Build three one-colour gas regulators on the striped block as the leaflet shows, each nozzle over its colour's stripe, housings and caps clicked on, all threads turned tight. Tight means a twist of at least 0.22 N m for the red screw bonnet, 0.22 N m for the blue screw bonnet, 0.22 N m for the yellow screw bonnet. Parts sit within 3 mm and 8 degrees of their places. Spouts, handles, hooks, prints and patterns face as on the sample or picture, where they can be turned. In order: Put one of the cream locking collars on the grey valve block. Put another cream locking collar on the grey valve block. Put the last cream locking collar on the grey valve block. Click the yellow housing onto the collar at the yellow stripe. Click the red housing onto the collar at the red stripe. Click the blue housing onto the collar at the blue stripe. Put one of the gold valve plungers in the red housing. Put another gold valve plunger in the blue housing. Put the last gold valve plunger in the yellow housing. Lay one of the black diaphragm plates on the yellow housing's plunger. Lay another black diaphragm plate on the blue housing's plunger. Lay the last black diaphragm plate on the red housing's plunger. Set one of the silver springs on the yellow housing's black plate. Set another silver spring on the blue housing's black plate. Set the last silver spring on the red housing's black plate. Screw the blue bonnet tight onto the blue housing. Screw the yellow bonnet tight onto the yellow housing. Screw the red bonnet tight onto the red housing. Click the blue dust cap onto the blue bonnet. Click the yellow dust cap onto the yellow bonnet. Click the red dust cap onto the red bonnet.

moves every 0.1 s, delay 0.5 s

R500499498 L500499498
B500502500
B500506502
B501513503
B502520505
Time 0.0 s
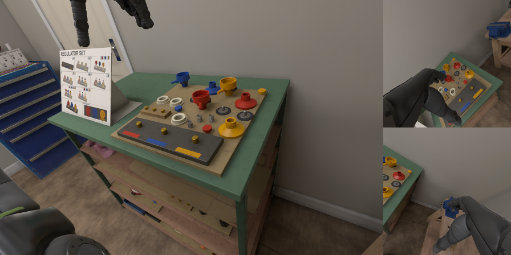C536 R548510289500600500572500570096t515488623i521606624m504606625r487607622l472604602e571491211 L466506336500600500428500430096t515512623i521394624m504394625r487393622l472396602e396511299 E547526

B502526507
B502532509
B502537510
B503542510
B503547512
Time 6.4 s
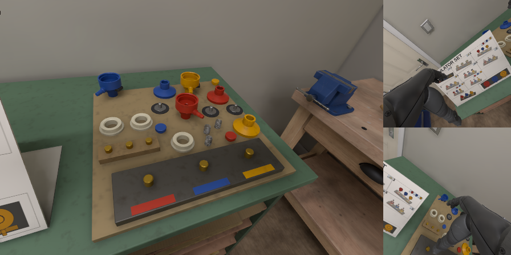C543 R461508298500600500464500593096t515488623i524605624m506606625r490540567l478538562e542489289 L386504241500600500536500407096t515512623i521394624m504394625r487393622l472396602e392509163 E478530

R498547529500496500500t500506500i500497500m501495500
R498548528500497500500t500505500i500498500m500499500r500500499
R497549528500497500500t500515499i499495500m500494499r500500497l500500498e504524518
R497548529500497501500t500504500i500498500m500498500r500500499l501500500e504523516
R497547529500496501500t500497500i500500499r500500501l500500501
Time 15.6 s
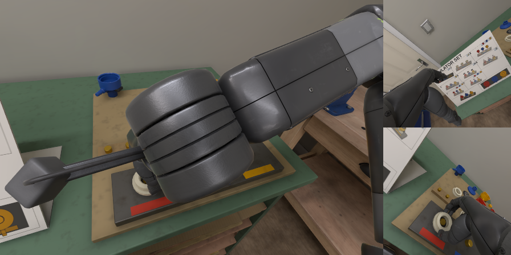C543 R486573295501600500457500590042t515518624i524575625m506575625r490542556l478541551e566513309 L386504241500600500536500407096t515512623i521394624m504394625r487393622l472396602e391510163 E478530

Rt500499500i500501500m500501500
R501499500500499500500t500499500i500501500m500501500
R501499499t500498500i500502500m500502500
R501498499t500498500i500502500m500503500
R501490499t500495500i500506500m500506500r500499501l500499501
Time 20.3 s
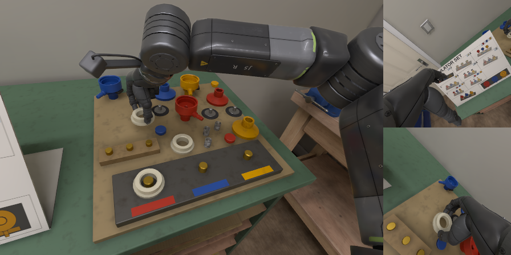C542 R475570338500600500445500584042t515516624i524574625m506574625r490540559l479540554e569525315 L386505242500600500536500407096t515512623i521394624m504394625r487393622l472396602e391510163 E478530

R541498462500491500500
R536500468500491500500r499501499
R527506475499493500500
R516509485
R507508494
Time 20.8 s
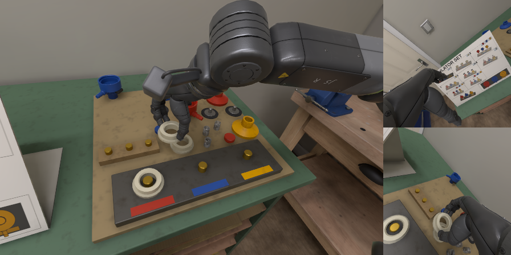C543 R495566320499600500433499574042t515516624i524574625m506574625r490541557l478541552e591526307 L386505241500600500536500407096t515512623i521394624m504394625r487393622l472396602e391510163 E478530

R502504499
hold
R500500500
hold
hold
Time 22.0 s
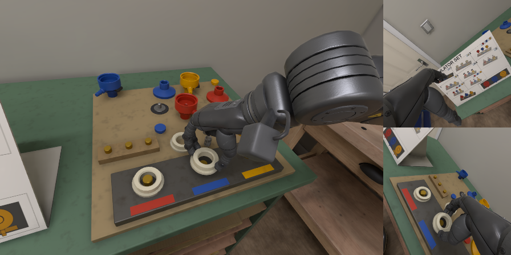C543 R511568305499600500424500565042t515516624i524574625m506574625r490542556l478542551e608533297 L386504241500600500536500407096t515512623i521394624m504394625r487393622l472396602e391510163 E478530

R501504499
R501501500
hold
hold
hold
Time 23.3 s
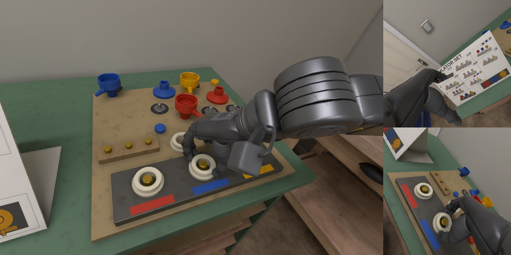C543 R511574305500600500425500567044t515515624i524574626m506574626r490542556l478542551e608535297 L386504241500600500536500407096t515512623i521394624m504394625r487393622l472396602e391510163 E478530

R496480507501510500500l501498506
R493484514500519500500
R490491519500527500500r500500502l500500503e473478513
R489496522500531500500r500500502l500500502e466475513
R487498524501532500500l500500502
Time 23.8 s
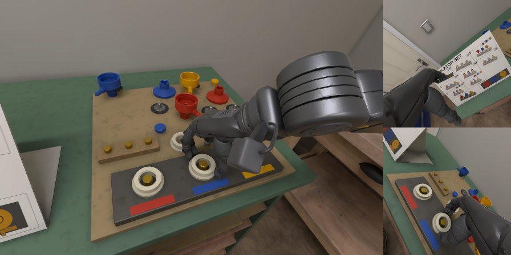C543 R511572305500600500426500567056t515510624i524581626m506581626r490542557l478541552e608534297 L386504241500600500536500407096t515512623i521394624m504394625r487393622l472396602e391509163 E478530

R487500526500532500500r500500502
R487503524500532500500r500500502
R489506521500532500500
R493511515501528500500e466491509
R497515509501523500500e474495507
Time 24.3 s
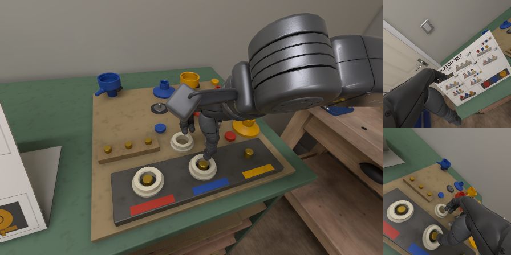C543 R507566314500600500459500591061t515508624i524585625m506585626r490540563l478540558e598525302 L386504241500600500536500407096t515512623i521394624m504394625r487393622l472396602e391509163 E478530

R499514503500513500500
R500509500
hold
hold
hold
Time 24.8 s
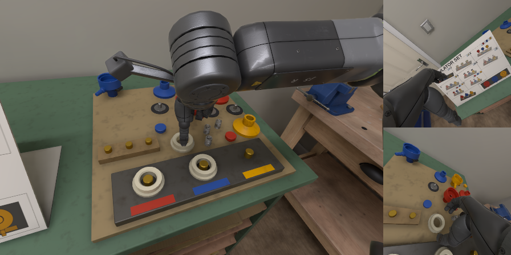C543 R501570324500600500511500599062t515508624i524585625m506585626r490540566l478539559e579517308 L386504241500600500536500407096t515512623i521394624m504394625r487393622l472396602e391509162 E478530

R501505499
R501510499t500503500i500497500m500497500
R501512500t500505500i500495500m500495500
R501510500t500505500m500495500
Rt500505500i500495500m500494500
Rt500504500i500495500m500494500
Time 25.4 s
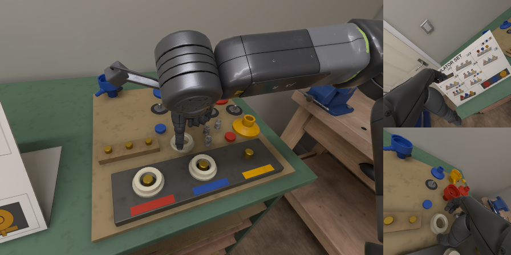C543 R501574325500600500519500598062t515508624i524585625m506585626r490540566l478539559e574518310 L386504241500600500536500407096t515512623i521394624m504394625r487393622l472396602e391510163 E478530

R501499499t500504500i500495500m500494500
Rt500504500i500495500m500494500
Rt500499500i500495500m500499500
Rt500502500i500499500m500498499
Rt501507499i499498499m500497498r500500499l501500499
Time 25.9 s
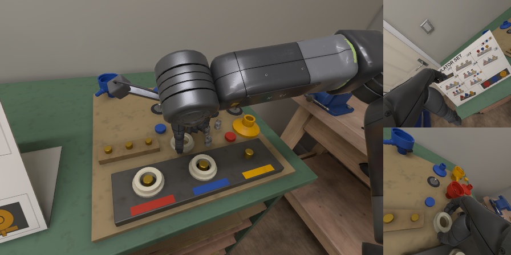C543 R501579325500600500518500598051t515513624i524580625m506579626r490540566l478539559e574520311 L386504241500600500536500407096t515512623i521394624m504394625r487393622l472396602e391510163 E478530

Rt501513498i499497499m500495498r500500497l501500497
Rt501513498i499496499m500495498
R502496499i500494500m500494499r500500497
R502490499m500493499r500500497l501500498
R505483499501498500500i499494499l501501498
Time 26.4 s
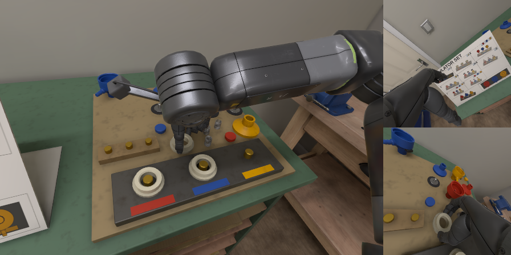C543 R500579325500600500518500598045t515514625i524574626m506574626r490540566l478539559e574520311 L386504241500600500536500407096t515512623i521394624m504394625r487393622l472396602e391510163 E478530

R511478497501493500500r500500497l500501498
R519478494500488500500
R526483493500484500500r500501497l500500498
R533488491500482500500
R538491490500481500500r500501498l500501498
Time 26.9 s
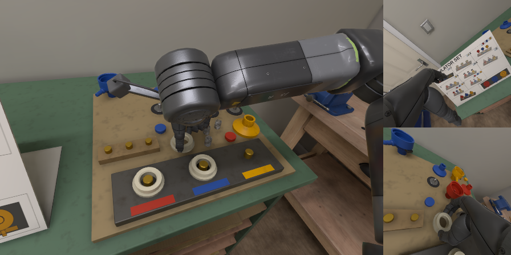C543 R501577325500600500518500598042t515517624i524574626m507573625r490540562l479540556e574520311 L386504241500600500536500407096t515512623i521394624m504394625r487393622l472396602e391510163 E478530

R542492488500480500500
R544493488500480500500
R541494488499480500500r500501499l500501499
R536496490499481500500
R529499492500484500500
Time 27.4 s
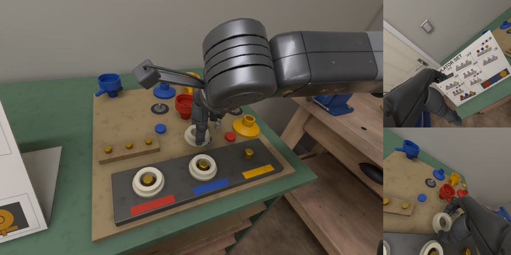C543 R510568322500600501497499600042t515516624i523574625m507573626r490541558l479540553e591521305 L386504241500600500536500407096t515512623i521394624m504394625r487393622l472396602e391510163 E478530

R524504494500488499500
R516506496500492499500
R507506498
R501504499t499512498i500495499r499501499
R500502500
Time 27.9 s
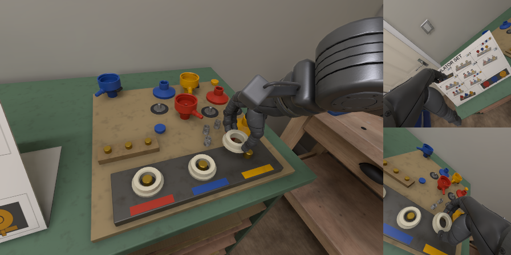C543 R531566317499600500463500593042t515516624i523574625m507573626r490542556l478542551e617537289 L386504241500600500536500407096t515512623i521394624m504394625r487393622l472396602e391510163 E478530

R500501500
hold
hold
Rt502512499
hold
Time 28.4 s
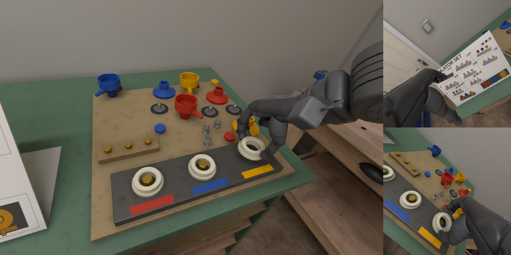C543 R538568315500600500452500587042t515516624i524574625m507573626r490542556l478542551e624545281 L386504241500600500536500407096t515512623i521394624m504394625r487393622l472396602e391510163 E478530

hold
hold
R500499500
hold
hold
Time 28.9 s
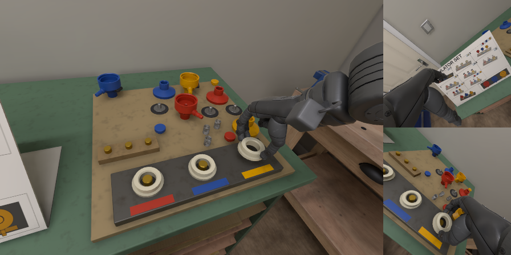C543 R538568315500600500452500588042t514516624i524574625m507573626r489543556l478542551e624545281 L386504241500600500536500407096t515512623i521394624m504394625r487393622l472396602e391510163 E478530

R500503502
R500507503
R500509502
R500509500
R500509500
R500508500
R500504500
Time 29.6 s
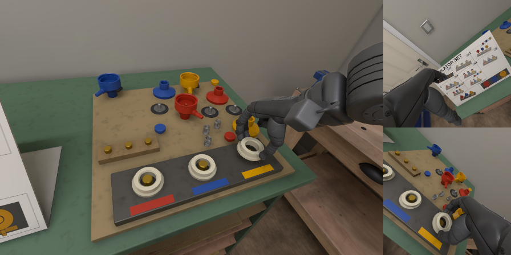C543 R538569315500600500452500588042t515516624i524574625m507573626r489543556l478542551e624545281 L386504241500600500536500407096t515512623i521394624m504394625r487393622l472396602e391510163 E478530

hold
hold
R500500500500498500500t501509499i499496500m500495499
R500500500500497500500t500503500i500499500m500498500
Rt500499500i500501500m500501500
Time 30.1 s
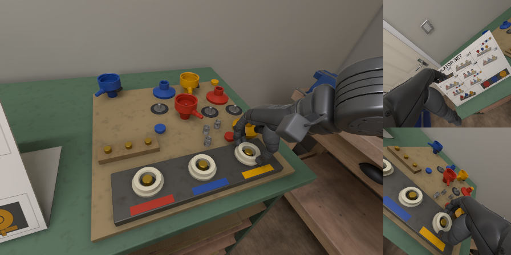C543 R537574316500600500452500588042t515516624i524574625m507573626r489543556l478542551e624547280 L386504241500600500536500407096t515512623i521394624m504394625r487393622l472396602e391510163 E478530

Rt500499500i500501500m500501500
Rt500498500i500502500m500502500
R500498500t500501500i500500499m500500499
R500490499t500497500i500503500m500503500
R500481501t500492500i500509500m500511500r500499504l501498502
R496475508500499500500t500487500i500514501m500516500r500499503l500499502
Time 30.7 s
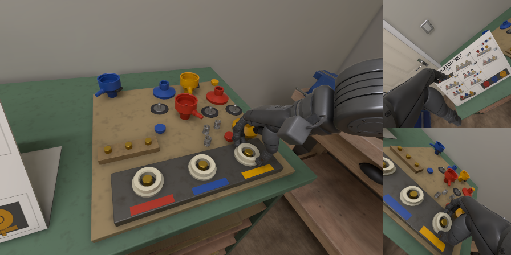C543 R537574316500600500449500586044t515515625i524575625m507574626r489543556l478542551e625547279 L386504241500600500536500407096t515512623i521394624m504394625r487393622l472396602e391510163 E478530

R491475517t500490500i500512500r500498507l500499504e489481513
R484481531500498500500r500499504l500499503
R479488542l501497504
R476494548500498500500r500500502l501498503
R476496548l501499503
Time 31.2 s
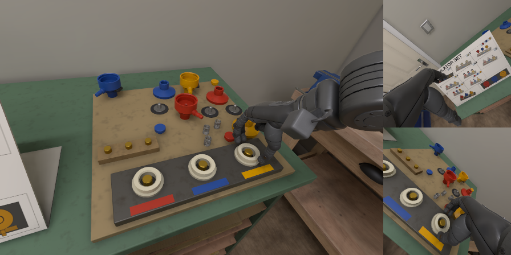C543 R537571316500600500449500586052t515512625i524579625m507579626r489542556l478542551e624546280 L386504241500600500536500407096t515512623i521394624m504394625r487393622l472396602e391510163 E478530

R476497548r500500502
R476497548501499501500r500500502e471487523
R476497548501498501500l500501501
R476496549r500500502
R476496548501498500500
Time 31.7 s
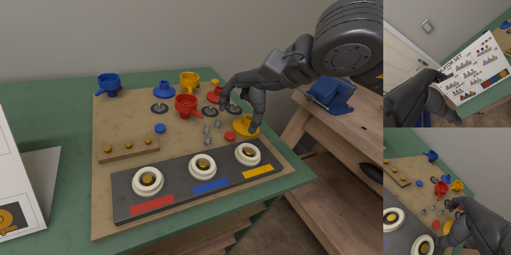C543 R529562332501600500447501585075t515501625i524591625m507591625r490541563l478539557e615536291 L386504241500600500536500407096t515512623i521394624m504394625r487393622l472396602e391510163 E478530

R476496548
R477497547501498500500
R478499544e461498517
R483504535501499501500e468499513
R488508524
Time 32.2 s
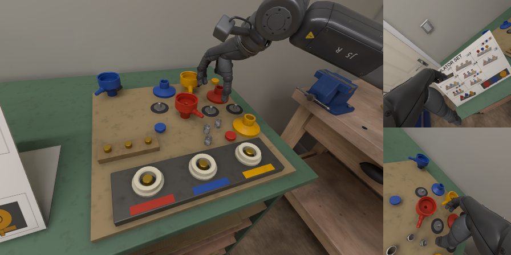C543 R517560357500600500445500583075t515501625i524591625m507591625r490540566l478539559e599530303 L386503241500600500536500407096t515512623i521394624m504394625r487393622l472396602e391509162 E478530

R496509512
R499507503
hold
R501501499
hold
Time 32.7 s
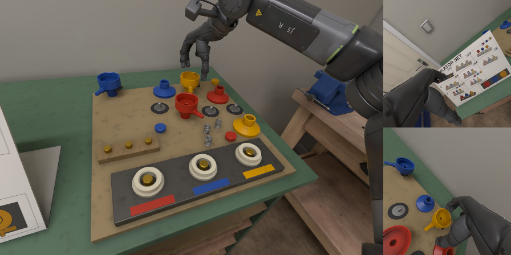C543 R505560379500600499442501582075t515501625i524591625m507591625r490541566l478539559e580528312 L386504241500600500536500407096t515512623i521394624m504394625r487393622l472396602e391509162 E478530

hold
hold
hold
hold
R502498499
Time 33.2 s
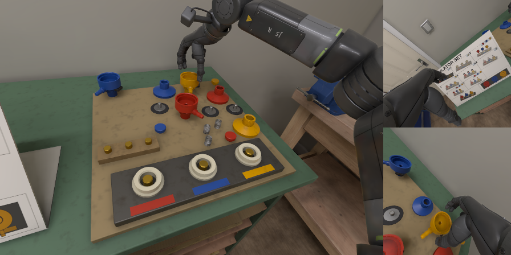C543 R504563383500600500442500582075t515501625i524591625m507591625r490541566l478539559e578530314 L386504241500600500536500407096t515512623i521394624m504394625r487393622l472396602e391509162 E478530

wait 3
R501504499
R501510499t500502500i500497500m500497500
R502513499t500504500i500495500m500495500
R501511499i500495500
R501506499t500504500i500495500m500495500
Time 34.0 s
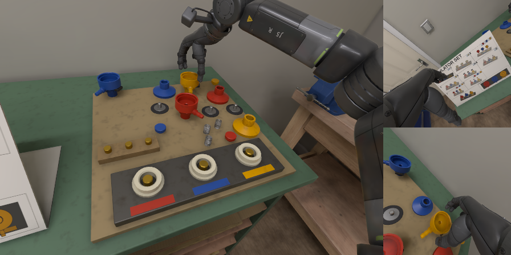C543 R504563383500600500442500582075t515501625i524591625m507591625r490541566l478539559e578530314 L386504241500600500536500407096t515512623i521394624m504394625r487393622l472396602e391509162 E478530

Rt500504500i500495500m500495500
Rt500504500i500495500m500495500
Rt500504500i500495500m500495500
Rt500504500i500495500m500495500
Rt500501500i499499500m500499500
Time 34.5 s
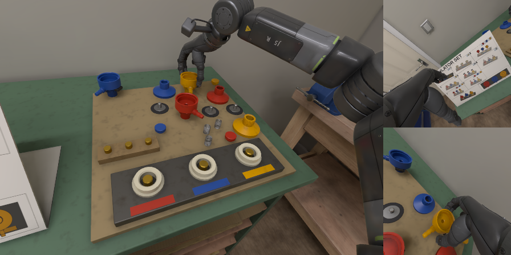C543 R504568382500600500442500582067t515505625i524587625m507587625r490541566l478539559e579532314 L386504241500600500536500407096t515512623i521394624m504394625r487393622l472396602e391509162 E478530

Rt501518498i499492499m500492498r500500498l501500499
Rt503536493i498484498m499484496r500500497l501500497
Rt504548486i498477495m499478493
R500496500t504546486r500500497
R500490500t504547485i498474494m500475492r500500497l501500498
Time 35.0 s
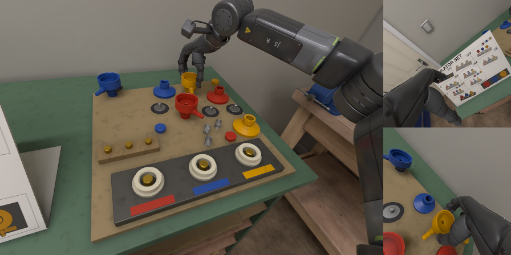C543 R504569383500600500442500582057t515508625i524581625m507581626r490540566l478539559e579532314 L386504241500600500536500407096t515512623i521394624m504394625r487393622l472396602e391509162 E478530

R503482495500499500500l501500498
R507475486500497500500r500500497l500500498
R513475474500496500500l500500498
R519481462500494500500
R524489454500494500500r500501497l500501498
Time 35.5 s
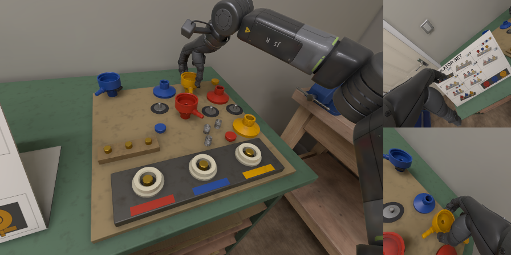C543 R504569383500600500442500582053t515512624i524580625m506580625r490540563l479539557e579532314 L386504241500600500536500407096t515512623i521394624m504394625r487393622l472396602e391509162 E478530

R526493450500494500500e541502478
R525494451499494500500
R525494450499494500500r500501498l500501499
R525494450499495500500
R525495450499495500500
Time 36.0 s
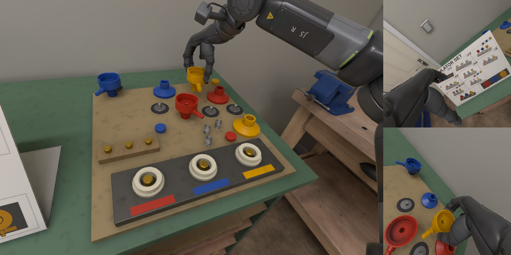C543 R510559371500600500437500578053t515512625i525580625m507580625r490540559l479540554e586530310 L386504241500600500536500407096t515512623i521394624m504394625r487393622l472396602e391509162 E478530

R524495450499494500500r500502499l500501499
R525495450499494500500e529510472
R525495451499494500500
R524496451499494500500
R521499457500494500500
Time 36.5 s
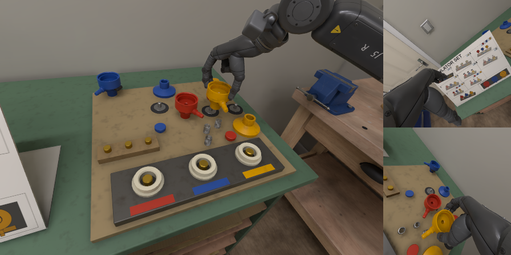C543 R522556346500600501430500571053t515512625i525580625m507580625r490542556l478541551e606533298 L386503241500600500536500407096t515512623i521394624m504394625r487393622l472396602e391509162 E478530

R516504469500496500500
R509507482499498499500
R504507492
R500504498
hold
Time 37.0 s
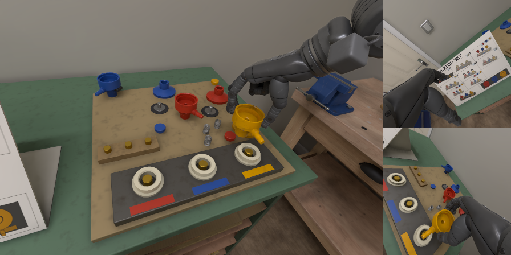C543 R535555321500600501423499564053t515512625i525580625m507580625r490543555l478542551e620540285 L386504241500600500536500407096t515512623i521394624m504394625r487393622l472396602e391509163 E478530

hold
hold
hold
hold
R500499500
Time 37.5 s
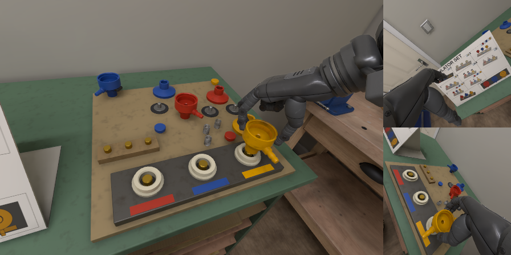C543 R538559314500600500421500561053t515512625i525580625m507580625r490543555l478542551e624545279 L386504241500600500536500407096t515512623i521394624m504394625r487393622l472396602e391509163 E478530

R499499501
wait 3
R500503500500499500500
R500507501
R500509501
R500509500
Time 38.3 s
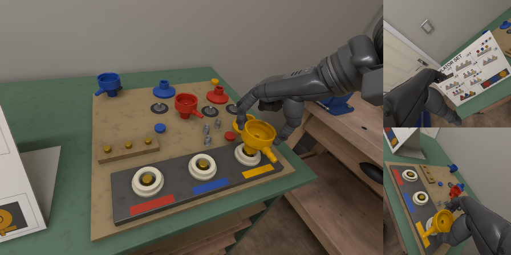C543 R537559315500600500421500561053t515512625i525580625m507580625r490543555l478542551e624544280 L386504241500600500536500407096t515512623i521394624m504394625r487393622l472396602e391509163 E478530

R500509500
R500509500
R500509500
R500509500
R500512500
R500515500t504548484m499477493
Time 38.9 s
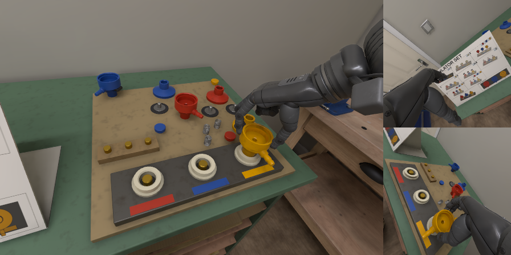C543 R537562315501600500420500561053t515511625i525579625m507579625r490543555l478542551e625546279 L386504241500600500536500407096t515512623i521394624m504394625r487393622l472396602e391509163 E478530

hold
hold
hold
hold
hold
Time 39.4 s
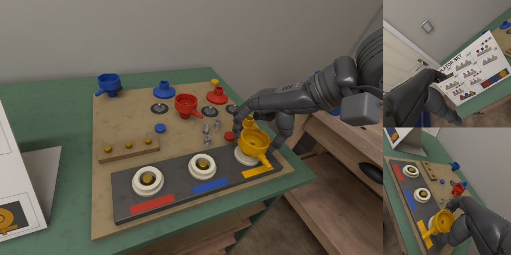C543 R537565316500600501421499561053t515511624i525579625m507579625r490543555l478542551e625547279 L386504241500600500536500407096t515512623i521394624m504394625r487393622l472396602e391510163 E478530

R501508500
R501504500t504537491i498482497m500482495
R501501500t501513499i499494500m500494499
R501499500t500499500i500501500m500501500
Rt499499500i500501500
Rt499499500i500501500m500501500
Rt499499500i500501500m500502500
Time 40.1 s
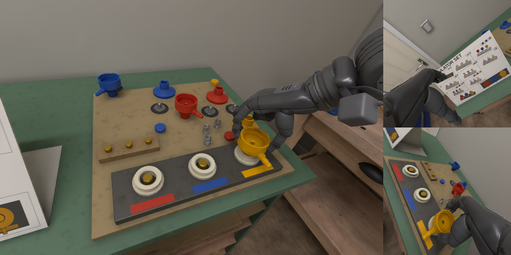C543 R537565316500600501421500561053t514511624i524579625m506579625r490543555l478542551e625547279 L386504241500600500536500407096t515512623i521394624m504394625r487393622l472396602e391510163 E478530

Rt500495500i500505500m500505500r500499501l500499501
Rt501492500i499512500m500512500r500499502l501497503
Ri499512500r500498506l501497506
Rt501497500i499505500m500505500r500499504l501499504
R500498500r500498506l500500502
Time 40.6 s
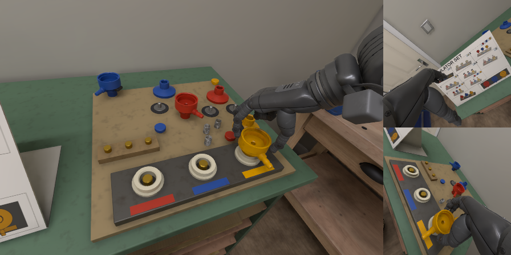C543 R537565315501600500421500561058t514508624i525581625m506581625r490543555l478542551e625547278 L386504241500600500536500407096t515512623i521394624m504394625r487393622l472396602e391509163 E478530

R500494499r500499505l500500502
R500488499t500501500
R500483500
R498481502r500500501l501500502
R492483508500504500500
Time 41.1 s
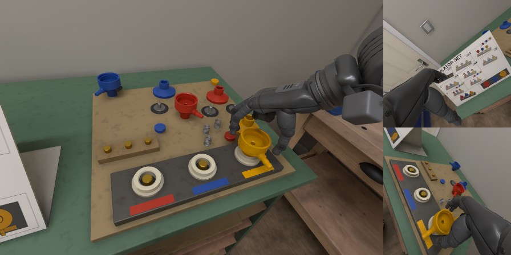C543 R537565315500600500421500561077t515501624i524593625m506593625r490541560l478539555e625547278 L386504241500600500536500407096t515512623i521394624m504394625r487393622l472396602e391509163 E478530

R485488515500508500500e487481515
R476494523500513500500l500500501
R470499530500517500500
R465503534500518500500
R462504538500518500500
